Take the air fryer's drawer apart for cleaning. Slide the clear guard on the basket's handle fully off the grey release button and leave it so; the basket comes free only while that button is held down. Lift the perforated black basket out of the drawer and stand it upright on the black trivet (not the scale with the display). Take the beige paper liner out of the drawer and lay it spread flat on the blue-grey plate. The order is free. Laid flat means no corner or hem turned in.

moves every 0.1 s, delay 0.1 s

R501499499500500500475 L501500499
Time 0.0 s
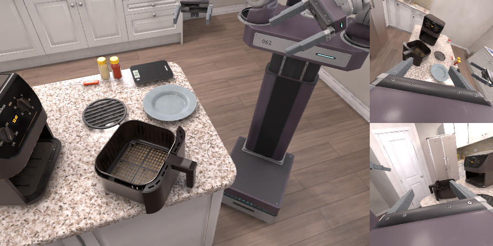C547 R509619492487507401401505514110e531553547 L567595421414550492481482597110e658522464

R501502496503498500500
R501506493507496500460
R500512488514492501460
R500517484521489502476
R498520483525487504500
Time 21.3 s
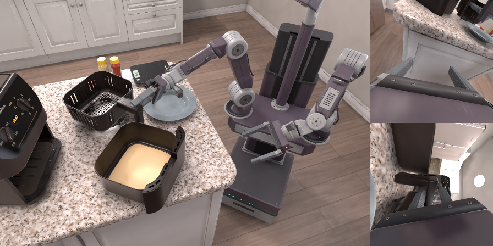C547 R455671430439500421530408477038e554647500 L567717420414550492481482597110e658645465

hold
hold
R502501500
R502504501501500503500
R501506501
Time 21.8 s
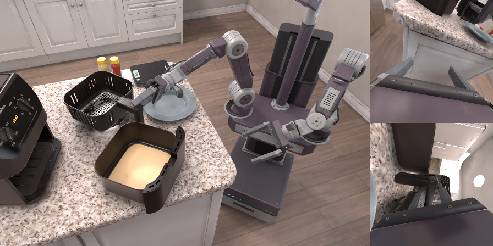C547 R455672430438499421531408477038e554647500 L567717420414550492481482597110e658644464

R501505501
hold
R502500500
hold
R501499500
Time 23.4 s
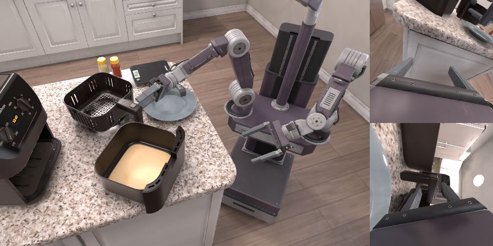C547 R458674437438499422531408476062e556646501 L567717420414550492481482597110e658644464

R506500509
hold
hold
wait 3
R499500501
hold
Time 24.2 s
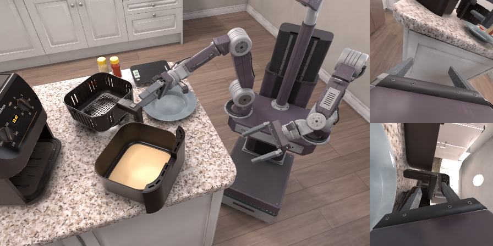C547 R460674440438499422531408476062e559646503 L567717420414550492481482597110e658644464

hold
hold
hold
R501497499 L500498500
R501494499e499495500 L500494500e500495500
R501490500e499490500 L501490500e499490499
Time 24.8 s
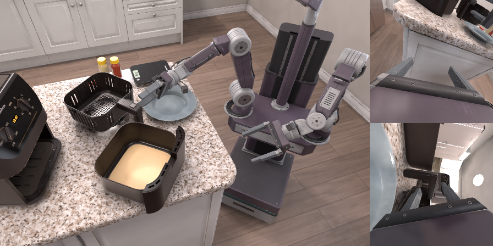C547 R460674440438499422531408476062e558646503 L567717420414550492481482597110e658644464

R501487500e498487500 L501487499e499486499
R501484500e499484500 L501485499e499484499
R501480500e499481500 L501481500e500481500
R501477500e500479500 L501477500e501479501
R501474500e501479500 L501474500e502479503
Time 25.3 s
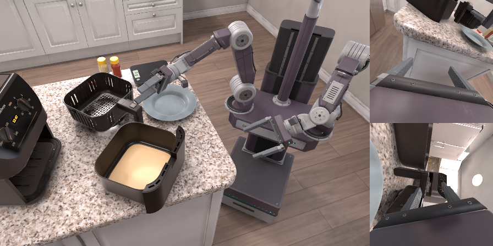C547 R460665440438499422531408476062e558638503 L567708420414550492481482597110e658637464

R501474500e501479500 L501474500e502479503
R501475500e500479500 L500476500e501479501
R501478500e499479500 L500478500e500479500
R500479499e499479500 L501479500e500479499
R500479499e499479500 L501479500e500479500
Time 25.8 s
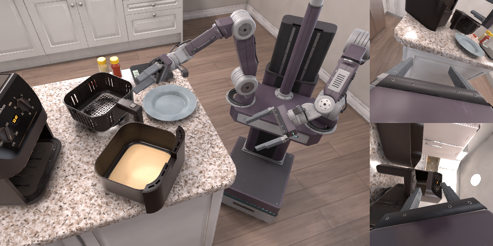C547 R460653440438499422531408476062e559627503 L567696420414550492481482597110e658626465

R501477500e499479500 L501478499e500479500
R501477500e500479500 L500477499e500479500
R501478500e499479500 L501478500e500479500
R501478500e499479500 L501478500e500479500
R501478500e499479500 L501479500e500479500
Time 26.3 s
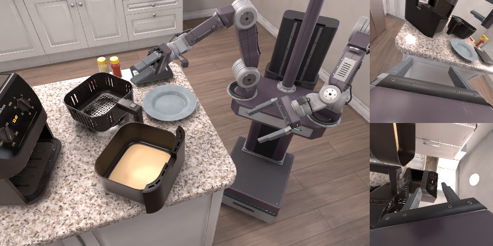C547 R460642440438499422531408476062e559616503 L567684420414550492481482597110e659614465

R501479500e499479500 L500479500e499479499
R501478500e499479500 L500478500e500479500
R501478500e499479500 L501478500e500479500
R501478500e499479500 L501479500e500479500
R501479499e499479500 L501480500e499479499
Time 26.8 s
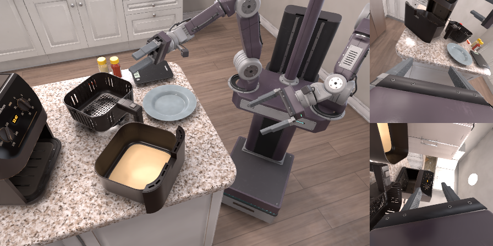C547 R460630440438499422531408476062e559605503 L567673420414550492481482597110e659603466

R501479499e499479500 L501480499e499479499
R501478500e499479500 L501478499e500479500
R501478500e499479500 L501478500e500479500
R501477500e500479500 L501477500e500479500
R501478500e499479500 L501478500e500479500
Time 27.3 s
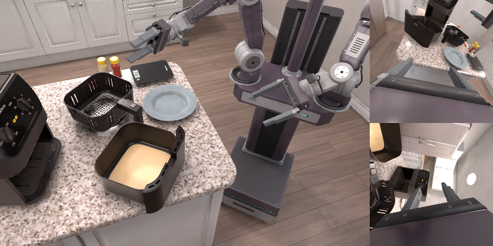C547 R460619440438499422531408476062e559593503 L567662420414550492481482597110e658592465

R501477500e499479500 L500478500e500479500
R501479499e499479500 L500480500e499479499
R501479499e499479500 L501479500e499479499
R501479500e499479500 L501479500e500478500
R501477500e500479500 L501477499e500478500
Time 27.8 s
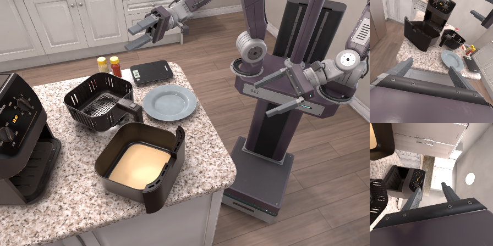C547 R460608440438499422531408476062e559582503 L567651420414550492481482597110e658581465

R501477500e499479500 L501478500e500479500
R501478500e499479500 L501478500e500479500
R501479500e499479500 L501479500e500479500
R501478500e499479500 L501478499e500479500
R501478499e499479500 L501479499e499479499
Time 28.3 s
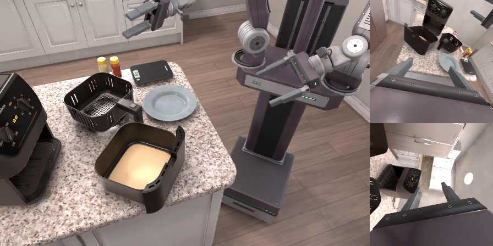C547 R460597440438499422531408476062e559571503 L567639420414550492481482597110e658569465

R501478499e499479500 L501479500e500479499
R501479500e499479500 L501480500e499479499
R502482500e498479500 L501482500e498479498
R502486500e497481500 L501486500e497480496
R501489499e497487500 L501489500e498486498
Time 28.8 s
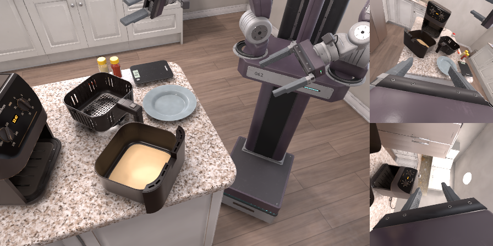C547 R460587440438499422531408476062e559560503 L567629420414550492481482597110e658558465

R500493500e499493500 L500493500e500493500
R501496500
hold
hold
hold
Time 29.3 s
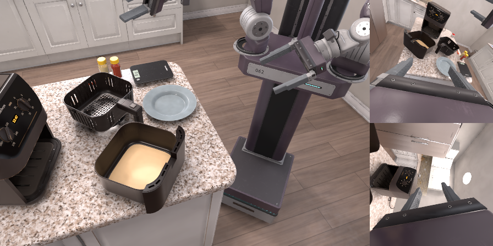C547 R460584440438499422531408476062e558556503 L567627420414550492481482597110e658554464

R491500500499502498478
R480502500497506495468
R466507500495511490500 L501499499
R456513500493515485500
R452520499491517482500
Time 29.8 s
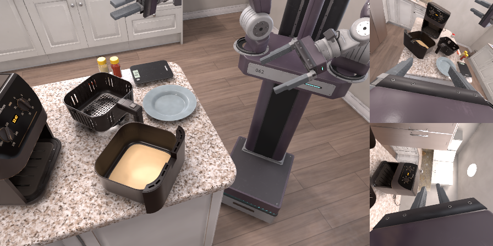C547 R449587441430502429519404479030e554557501 L567627420414550492481482597110e658554464

R454527497490518479500
R460533494490517477500
R468538490489516476500
R478543486489515476500
R487547481490514475500
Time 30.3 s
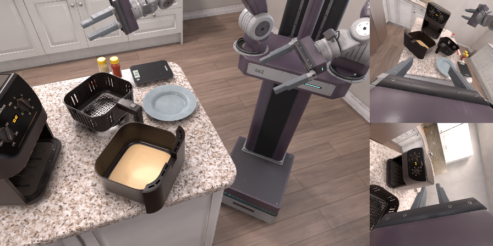C547 R427603437417522449476403498030e541563494 L567627420414550492481482597110e658554464

R496549477491512474500
R503549474491511474500
R510547472491509475500
R516546470492507476500
R522543469493506477500
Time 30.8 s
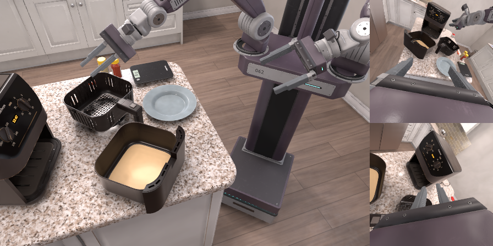C547 R427629424425551459437425521030e532572482 L567627420414550492481482597110e658554464

R527540468493505478500
R531537468494504478500
R534535468494502479500
R536532468495501479500
R539530468495501479500
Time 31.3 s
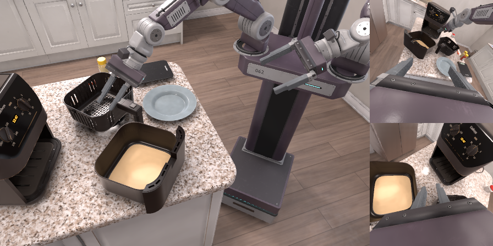C547 R441650407447573457416458534030e528581473 L567627420414550492481482597110e658554464

R541527469496501480500
R543525469496500481500
R543523470496499482500
R538525473497499483500
R523532480498499489500
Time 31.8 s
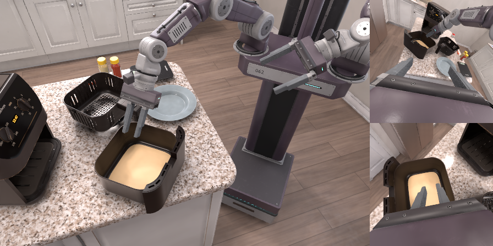C547 R463665390474584452407492536030e526590465 L567627420414550492481482597110e658554464

R508539486499499495500
R500541490
R497539491499500500500
R497531493
R498521496
